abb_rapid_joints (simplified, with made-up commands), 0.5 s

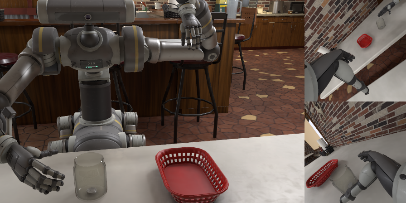R joints 111 25 -45 55 109 -53 12, 914 -64 836, -20 90 -40, 98 22 0, 81, tips 13 -23 96, 18 103 96, 3 103 97, -11 103 94, -24 99 77. L joints 25 82 88 135 106 -111 40, 480 356 1036, 0 0 -100, -100 0 0, 81, tips 13 10 103, 18 -89 104, 3 -89 105, -11 -90 102, -24 -88 86. Torso joints 30. Camera 1521 45 1191, -93 16 -33, 17 99 0
T_ROB_R: MoveAbsJ [111.5,24.8,-45.0,55.4,109.4,-53.1,12.3], v10, fine, tool0;
T_ROB_R: g_MoveTo 80.6;
T_ROB_R: Set_thumb [12.6,-23.4,95.8];
T_ROB_R: Set_index [17.6,102.7,96.1];
T_ROB_R: Set_middle [3.2,103.4,97.2];
T_ROB_R: Set_ring [-10.6,103.2,94.3];
T_ROB_R: Set_little [-23.8,98.9,77.0];
T_ROB_L: MoveAbsJ [25.3,81.5,87.5,135.2,106.2,-111.0,39.8], v10, fine, tool0;
T_ROB_L: g_MoveTo 80.6;
T_ROB_L: Set_thumb [12.6,10.3,103.3];
T_ROB_L: Set_index [17.7,-89.0,104.3];
T_ROB_L: Set_middle [3.4,-89.5,105.3];
T_ROB_L: Set_ring [-10.6,-90.1,102.1];
T_ROB_L: Set_little [-23.6,-87.9,85.7];
Set_torso [30.2];

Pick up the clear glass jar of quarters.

T_ROB_R: MoveAbsJ [110.7,24.4,-44.7,55.6,109.5,-52.5,12.0], v10, fine, tool0;
T_ROB_R: Set_thumb [12.7,-22.0,97.2];
T_ROB_R: Set_index [17.6,98.7,98.6];
T_ROB_R: Set_middle [3.2,100.4,98.7];
T_ROB_R: Set_ring [-10.6,100.2,96.3];
T_ROB_R: Set_little [-23.8,96.4,78.5];
